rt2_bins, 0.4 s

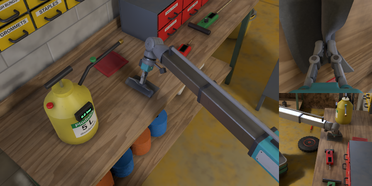R 848 495 922, -37 36 -86, -60 61 52, 4. Camera -71 577 1907, 65 -4 -76, -12 -99 -5

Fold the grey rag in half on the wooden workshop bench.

0 135 121 117 104 104 129 233
